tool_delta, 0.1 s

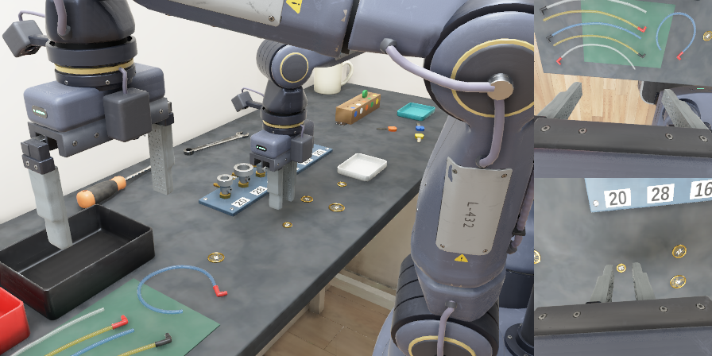R 26 418 769, 0 100 1, 59 0 81, 25. L -140 245 436, 0 100 0, 59 0 81, 110. Camera 465, 0 45 89, 100 0 0

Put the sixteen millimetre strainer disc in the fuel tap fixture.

R494495516501499500500 L500500500500500500500
